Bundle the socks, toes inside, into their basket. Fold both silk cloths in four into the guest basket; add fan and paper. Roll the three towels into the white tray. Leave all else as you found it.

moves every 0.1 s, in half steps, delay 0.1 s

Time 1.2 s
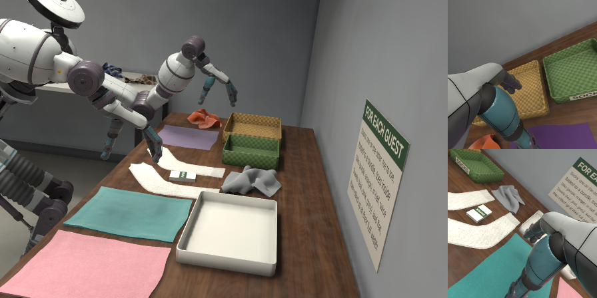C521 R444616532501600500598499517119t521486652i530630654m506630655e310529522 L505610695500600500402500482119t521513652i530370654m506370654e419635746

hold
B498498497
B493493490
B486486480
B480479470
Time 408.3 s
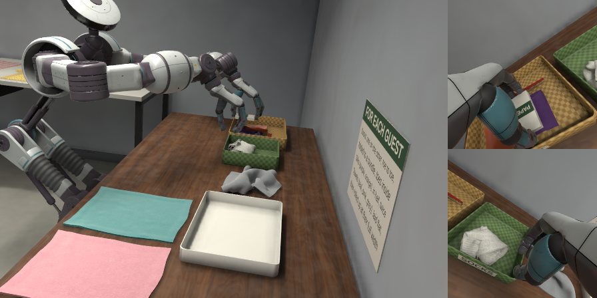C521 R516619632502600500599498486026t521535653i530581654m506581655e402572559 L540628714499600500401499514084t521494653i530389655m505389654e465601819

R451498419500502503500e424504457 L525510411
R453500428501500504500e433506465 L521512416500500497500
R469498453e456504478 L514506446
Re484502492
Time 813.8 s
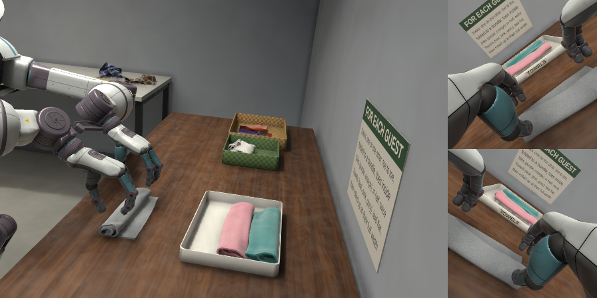C521 R441638491520598496597479489042t522527653i530589655m506589654e313574424 L449638536520598496405521525042t521473653i530411654m506411654e408606660

R474514505496500485500t500501500i500499500m500499500 L474512505496500485500i500501500m500501500e496508511
R479518506499500488500t500502500i500497500m500499500 L480516503497500490500t500495499i500503499m500502499
R487520503t500505499i500495499m500497499 L487520503500500493500t500500501i500501500m500501500
R491522502499500496500t500498500i501500500m500501500 L493524500t500498500i500501500m500501500
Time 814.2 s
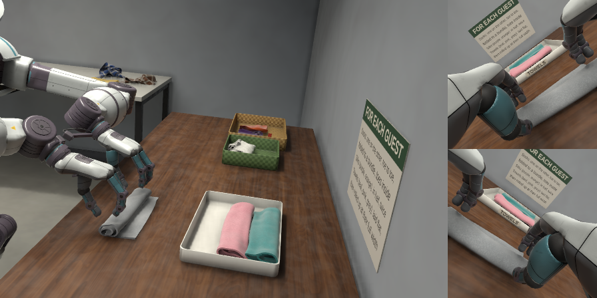C521 R436640492530595494595470490037t522530653i530586655m506588654e309577422 L445641536530595494408530524037t521470653i529413654m506412654e407608662

R496522501499500496500i500502500m500499500 L493524500500500497500t500495500i500504500m500502500
R496522501m500500501 L496522501t500501500i500500501m500501500
R498522501 L498520501t500502500i500499500
R502522499e507500502 L502522499m500499500
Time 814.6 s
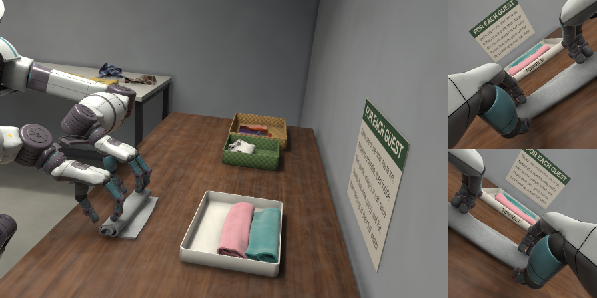C521 R435644492531595494594468490038t522529653i530587654m506588654e308579422 L444645537531595494408532524033t522468653i529416654m506414654e406611662

R502522499 L502522499
R502514499 L502516499
hold
hold
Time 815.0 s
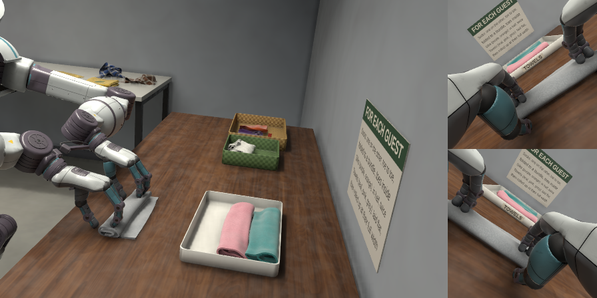C521 R435648492532595494594468490038t521529653i530587654m506587654e309580422 L444649536531595494408532524038t521471653i529413654m506413654e406613662

hold
R503502500t500501500i500499500m500498500 L503502500t500499500m500501500e502494499
R504502499t500504500i500496500m500495500 L504502499t500496500i500504500m500504500e502494499
R504500499 Le502496499
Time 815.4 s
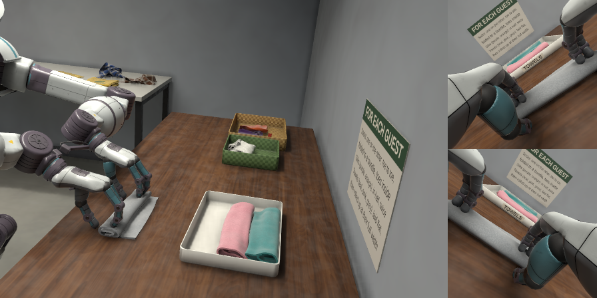C521 R436648492532595494594468490036t522529653i530586654m506585654e309580422 L444649536531595494408532524036t521470653i529414654m506414654e406612662

R504500499t500504500i500496500m500495500 L504502499t500496500m500504500
R504500499t500503500i500496500m500495500 Lt500497500i500504500m500504500
R504500499t500503500i500496500m500495500 L504500499t500497500i500504500m500505500
Ri500496501m500495500 L504502499t500497500i500504500
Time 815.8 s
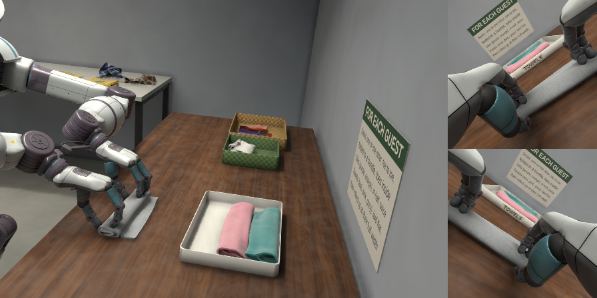C521 R437648492531595494594468490026t522534653i530581654m506580655e310580422 L445649536531595494408532524027t522465653i529418654m506418654e406612662

R504500499t500503500i500496500m500494499 L504502499t500497500i500505500m500505500
Rt500503501i500495500m500494500 L503502500t500497500i500505500m500505500
R504502499t500503501i500494500m500494500 L504500499t500497500i500505500m500505500
R503502498t500504500i500495500m500495500 Lt500497500i500505500m500505500
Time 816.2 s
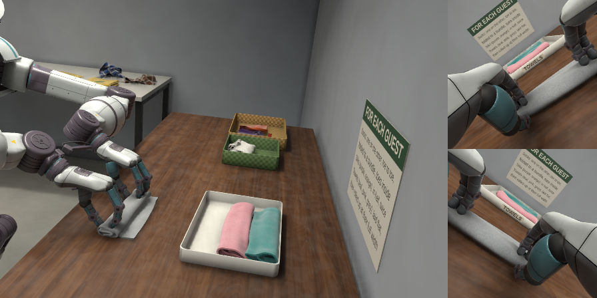C521 R437648492531595494594468490019t522536653i530576655m506575655e310580423 L446649536531595494408532524020t522462653i529422655m506422655e406612662

R503502498t499506500i500494500m500494500 L504502499t500497500i500506500m500505500
R502502499t499506499i500493499m500494499 Lt500497501i500506500m500506500
Rt500506499i500493499m500493499 Lt500496500i500507499m500506499
Rt500506499i500493499m500493499 Lt499495500i500507499m500506499
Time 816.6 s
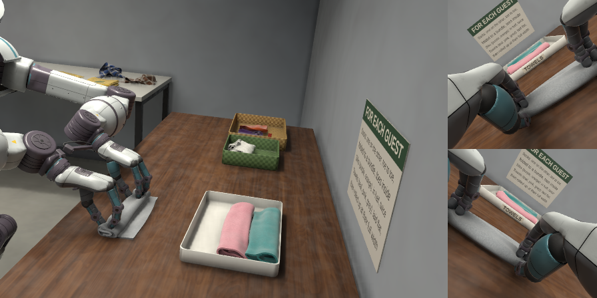C521 R438648491532595494594468490009t521541653i530570655m506570655e310580423 L446649536531595494408532524012t522460654i530428655m505428655e406612662

Ri500493500m500493499 Lt499494499i500507499m500507499
Rt500501500i500494500m500498499 Lt500494500i500507500
Rt500507499i500494498m500495498 Lt500493499i500502499m500501499
Rt501513497i500491496m501492497 Lt500493498i500506498m501504498
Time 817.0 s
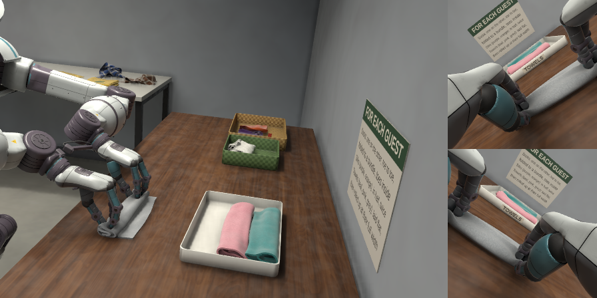C521 R438648491532595494594468490006t522541654i530567656m505568656e310580423 L446648536532595494408532524007t522458654i530431656m505431656e406612662

Rt501518495i499489495m501491496 Lt501487496i500510496m501507497
Lt501483495i500513496m501509497
Ri499489496 Lt501484495
L500504500500500500500i499512496
hold
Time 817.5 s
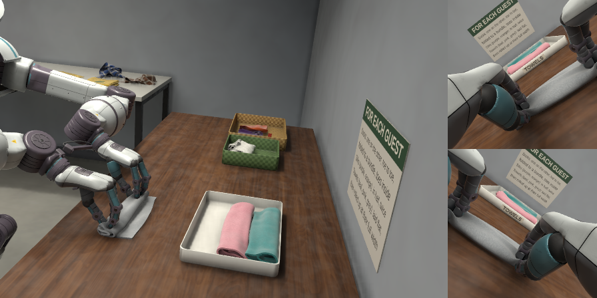C521 R438648492532595494594468490003t522544654i530567655m506567656e310580423 L446648536532595494408532524004t522456654i530432655m506432655e406612662

R502504499501500502500
R506500498502500509500 L504500499502500509500
R509496496502500516500 L509496498503500518500
R512492496503500520500 L510492497504500522500
R513492497504500522500 L512492499504500522500
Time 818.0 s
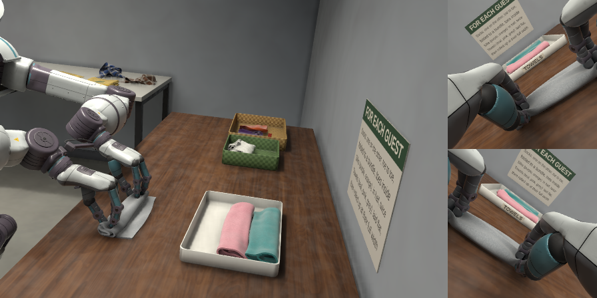C521 R439647491525597495596475490003t522544654i530567655m506566655e313577424 L447648536525597495406525524003t522456654i530433655m506432655e407611660

R513490497504500522500 L512490499504500522500e506480488
R510490497504500522500 L512488499503500520500e506480488
R512488496504500522500 L513488497501500522500e505484486
R515490496506500521500 L513490497501500522500e503490488
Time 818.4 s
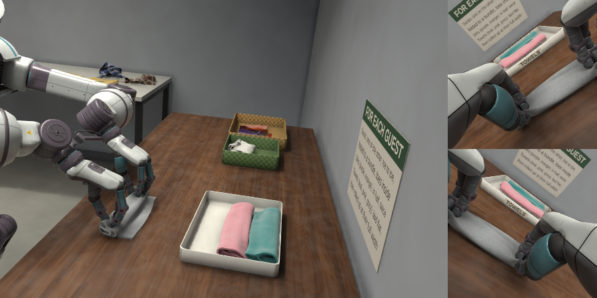C521 R440645491512599498599488489003t522544654i530566655m506566655e317574425 L448646536512599498404512525003t522456654i530433655m506433655e408608658

R516490498506500521500 L516490498501500522500e505488486
R513490497506500521500 L514490499501500522500
R513490497506500521500e532480516 L516490498501500522500e502492493
R516488498506500521500e535480519 L516488498501500522500
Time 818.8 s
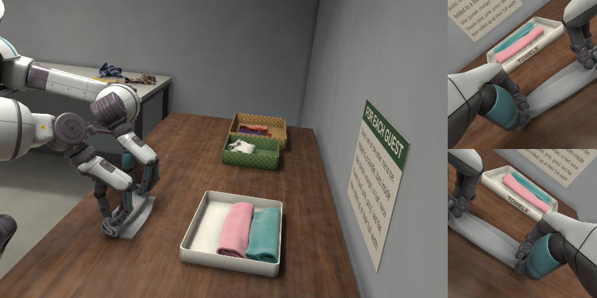C521 R442643491495600503599505489002t522543654i530566655m506566655e324569428 L451644535495600499403495525003t522456654i530434655m506434655e409605655

R518492497506500521500e535482519 L516490498501500522500
R518496497506500521500 L516494498501500522500
R516496495506500521500 L518498497500500520500
R518498497506498521500 L518498497500500520500
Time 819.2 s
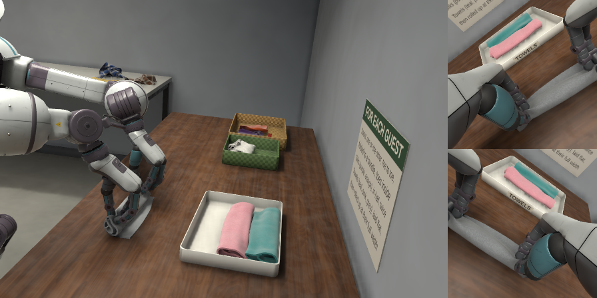C521 R445642490481598507598520490002t522543654i530566655m506565655e331566432 L453642535479598500405480525002t522456654i530434655m506434654e409604651

R518498497506498521500 L518498497501502522500
R518498497506500521500 L519496498501502522500
R522500496507500522500 L522502499500502523500
R524504495508498524500 L523506497499502526500
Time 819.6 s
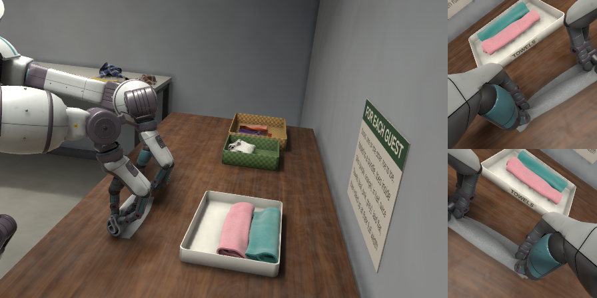C521 R448641490467594512594534492002t522543654i530566655m506565655e339566437 L456642534465594501410466526002t522456654i530434655m506434654e410603645

R526508495508498527500 L525510496501502527500
R526510495507498525500 L526508495499500526500
R525510496507498520500e547508535 L525512496500500520500
R519514495505498514500e536508528 L520512497501502514500
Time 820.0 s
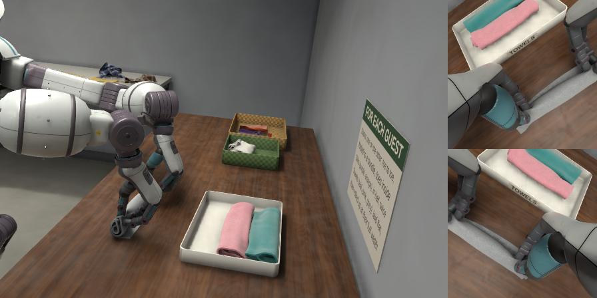C521 R452642489452586516587549495002t522543654i530566655m506565655e348568443 L460643533450586502417451527002t522456654i530434655m506434654e410603638

R516514495504500512500e532508526 L518514497501502512500
R518514497503500510500m500494498e532512526 L518514497500500510500
R522516496502500506500e528508524 L522516499499500506500
R520516497e521512517 L522516499
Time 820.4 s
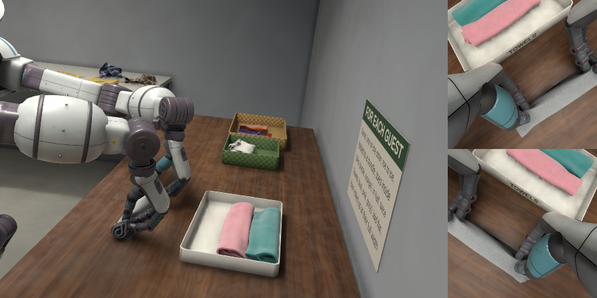C521 R455644488444581519582557498001t522543654i530566655m506564655e355570448 L464645533441581502423443527002t522456654i530434655m506434654e409603631

R513510497i500490496e513506510 L514510499
hold
hold
hold
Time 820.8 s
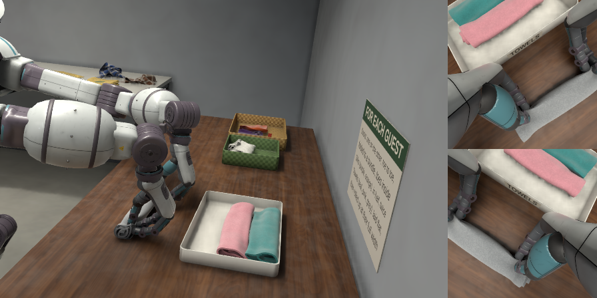C521 R458647488443580519581558498001t522543654i530565655m505564655e358571451 L467647532441580502423442527002t522456654i530434655m506434654e409602629

R502498499498500491500 L502500499500500493500
R503498498495500484500t500509497i499497499m500501499 L502498499498498484500t500491497i500502498m500498499
R502494499494502479500t499496499i499511501m500513500 L502496499499498478500t500504498i500488500m500487500
R501494502494502479500t499488500i499519501m500521501 L501494502499498478500t499513499i500481500m500487499
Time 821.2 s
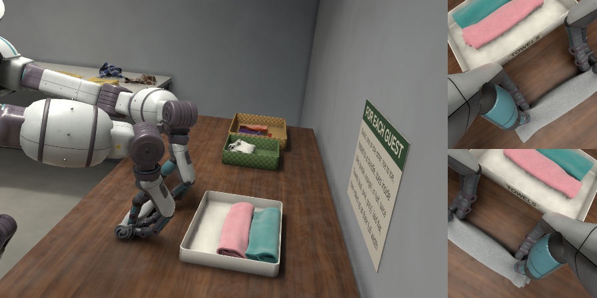C521 R459647487449584517585552497002t522543654i530566655m505565655e354570447 L467647532447585501419448527003t522456654i530433655m506432654e409603633

R503494500494502479500t499485500i500519501m501518500 L503496500499498478500t499516500i500482500m500484500e503496530
R503498500494502479500i500513499m501512499 L504498499500498480500m500489501
R503498500494502479500t500495500 L503496498500498480500t500505501i500496500
R503498500493502480500t500499500i500501499m500502500 L502494499500498480500
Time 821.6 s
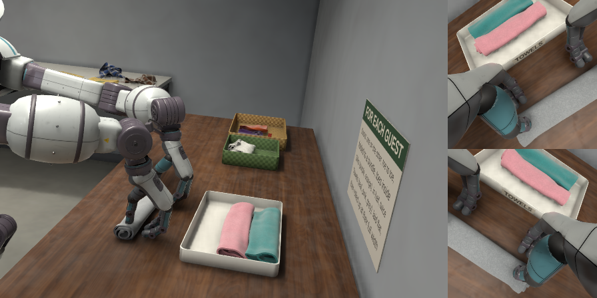C521 R460646487462592514592539494036t521530653i530586655m506585654e349569443 L468647532460592500412461526036t521471653i530414655m506415654e410603638

R503496498494502482500 L503496500500498480500
R503494500494500482500e479490486 L503496500500500480500
R503496500493500480500 L504496499500500480500
R503496500493500480500 L503494498500500480500
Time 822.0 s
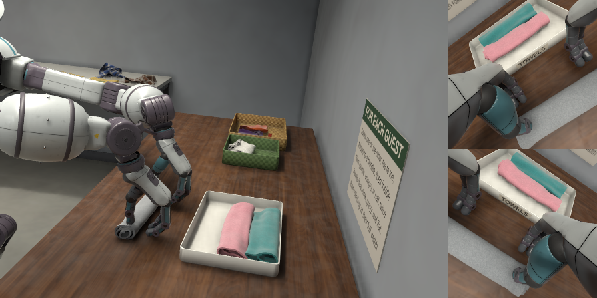C521 R461645487475596510596526491037t521529653i530586655m506587655e344567440 L470646532473596500407474526037t521471654i530414655m506414655e410603643

R503496500493500480500 L502496499501500479500
R503496500491500479500 L502496499501500479500
R503496500491500479500 L503496498501500479500
R504496502493500480500 L503496498500498480500
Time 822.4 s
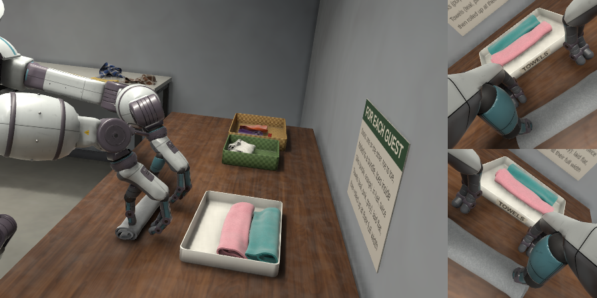C521 R462644487489599504599511490037t521529653i530586655m506587655e340567437 L471645532488599500404488525037t521471654i530414655m506414655e410603645

R503498500496500488500 L502498499500498487500
R500500500 L500500500501500494500
hold
hold
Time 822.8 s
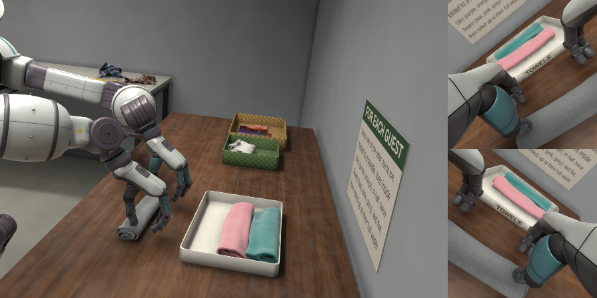C521 R463644487496600501599504490037t521529653i530586655m506587655e338568436 L471644532496600501403496525037t521471654i530414655m506414655e410603646

R500488500499502498500t500499500i500501500m500501500e497490500 L500488500499500498500e502488503
R500476500499502496500t500496500i500505500m500504500e494484499 L500476500499500496500t500503500i500497500m500497500
R498468501498500494500t500492500i500508500m500508500 L500466500499500496500t500506500i500493500m500493500
R496470501499498496500t500491500i500509500m500508500 L496470501499500496500t500509500i500491500m500491500
